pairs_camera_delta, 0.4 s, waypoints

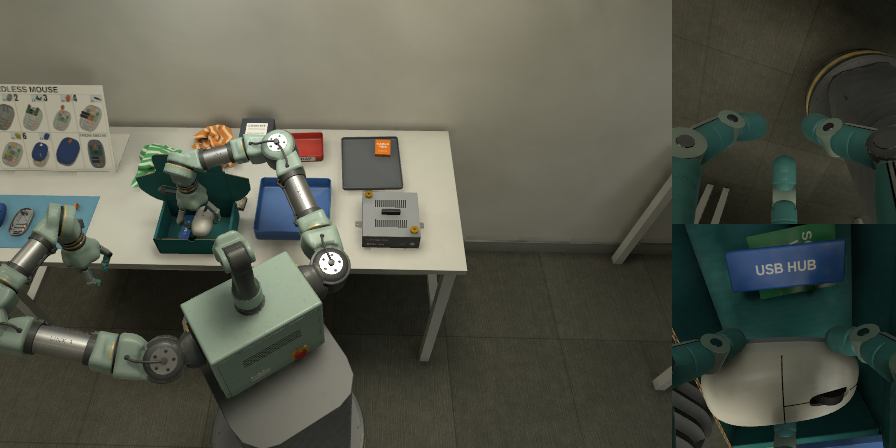R -424 -17 1672, 2 60 80, 66 -61 44, 69, tips 0 -38 145, 35 20 146, -42 25 147. L -651 136 1458, 1 60 80, 68 -59 43, 29, tips 0 23 146, 20 -11 147, -20 -11 147. Base. Camera 1413, -1 -60 -80

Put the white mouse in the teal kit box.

R: position x=-3 y=+36 z=+50 rotation rx=-0.1 ry=-0.8 rz=-1.2 grip=-15 thumb thumb_x=-1 thumb_y=+3 thumb_z=-1 index index_x=-15 index_y=-1 index_z=-3 middle middle_x=+22 middle_y=-9 middle_z=-5 | L: position x=+0 y=+0 z=+0 grip=+1 thumb thumb_x=+0 thumb_y=+0 thumb_z=+0 index index_x=+0 index_y=+0 index_z=+0 middle middle_x=+0 middle_y=+0 middle_z=+0 | base forward=+0 left=+0 turn_left=+0.0
